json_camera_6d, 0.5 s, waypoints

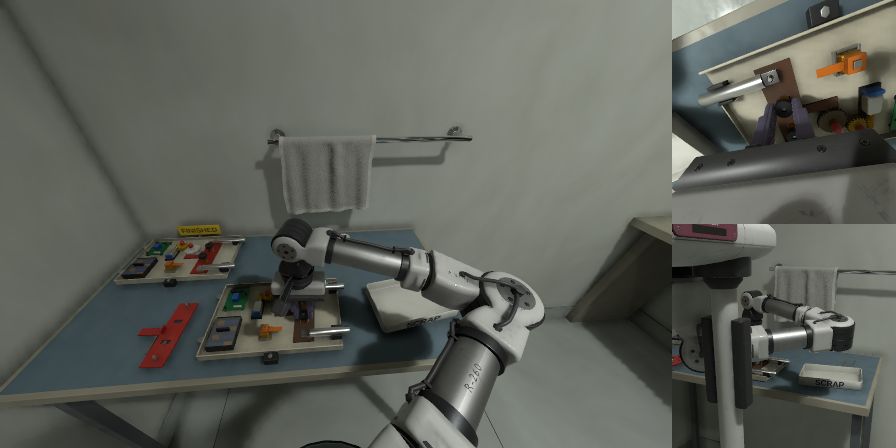R -79 215 545, 0 83 56, -100 0 1, 23. Base. Camera 519, 0 -83 -56
{"arm": {"position": [-0.079, 0.215, 0.545], "rotation": [-0.010, 0.559, -0.829, -1.000, -0.003, 0.010], "gripper": 0.023}, "base": [0.000, 0.000, 0.000]}

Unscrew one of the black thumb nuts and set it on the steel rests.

{"arm": {"position": [-0.079, 0.215, 0.545], "rotation": [0.697, 0.400, -0.595, -0.717, 0.394, -0.575], "gripper": 0.038}, "base": [0.000, 0.000, 0.000]}
